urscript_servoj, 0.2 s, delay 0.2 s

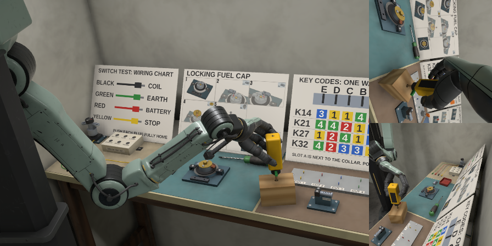R joints 75 18 102 30 -76 -88, 335 -584 166, 4 -64 -77, 100 6 0, 57, tips 20 18 149, 27 95 150, 5 95 150, -16 95 145. Torso joints 705. Camera -899 -640 949, 86 21 -46, 15 -98 -16
servoj([1.3061, 0.3082, 1.7719, 0.5261, -1.3235, -1.5369])
rq_move(128)
set_thumb([0.020, 0.018, 0.149])
set_index([0.027, 0.095, 0.150])
set_middle([0.005, 0.095, 0.150])
set_ring([-0.016, 0.095, 0.145])
set_torso([0.705])

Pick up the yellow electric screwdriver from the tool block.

servoj([1.3053, 0.3085, 1.7722, 0.5238, -1.3241, -1.5357])
rq_move(153)
set_thumb([0.020, 0.025, 0.149])
set_index([0.027, 0.088, 0.150])
set_middle([0.005, 0.088, 0.150])
set_ring([-0.016, 0.088, 0.145])
